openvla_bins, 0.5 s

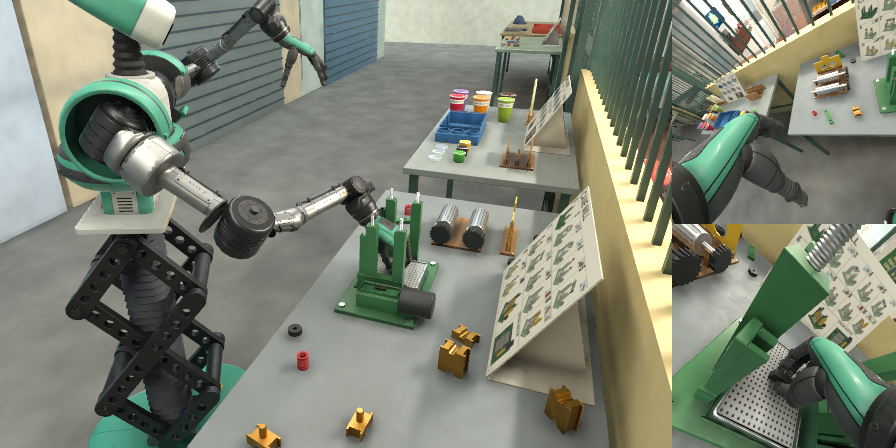R 143 103 1256, 4 91 41, 94 11 -33, 7, tips 15 36 123, 21 57 125, 4 57 125, -12 52 122, -28 54 109. L -94 -409 1458, 0 90 44, -98 10 -20, 96, tips 15 12 123, 21 -106 124, 4 -106 125, -13 -107 122, -28 -104 102. Base. Camera 706, -1 -90 -44

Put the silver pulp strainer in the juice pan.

128 133 131 128 128 128 0 128 117 132 129 134 130 128 133 130 128 128 128 128 128 128 128 128 128 128 128 128 255 128 128 128 128 128 128 128 128 128 128 128 128 128 128 128 128 128 128
